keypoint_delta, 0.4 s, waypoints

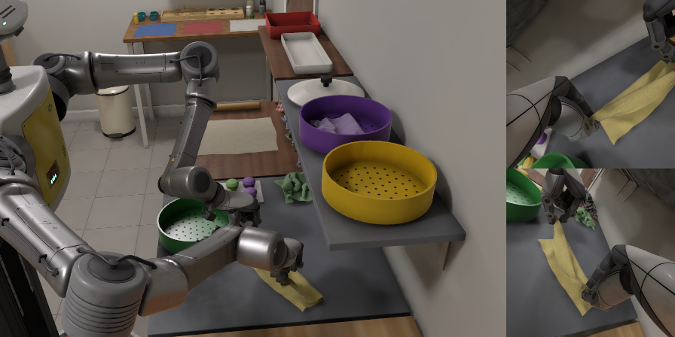R 52 830 830, 10 99 6, 42 -10 90, 0, tips 17 43 133, 18 58 134, 7 48 68, -12 47 60. L -36 832 997, 10 99 6, -91 12 -41, 0, tips 18 -45 133, 18 -60 134, 7 -49 67, -11 -47 60. Base. Camera 919, -1 54 84, 100 3 0

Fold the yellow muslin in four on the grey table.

R481449483517499518520494515t500511496i502490496m500500500r500500500 L464450474518497514516494517t500491497i501509497m500501501r500500500 B500500500
